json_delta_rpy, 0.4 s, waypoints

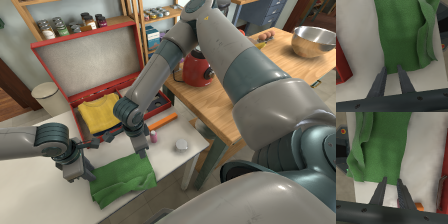R 420 -107 31, 0 0 -100, 99 -13 0, 30. L 451 96 21, 0 0 -100, -99 13 0, 31. Base. Camera 121 -43 624, 54 -36 -76, -55 -83 0

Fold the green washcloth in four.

{"right": {"position": {"x": -0.2, "y": 0.3, "z": -20.1}, "rotation": {"roll": 0.1, "pitch": -0.1, "yaw": 0.0}}, "left": {"position": {"x": 0.0, "y": 0.2, "z": -10.4}}}
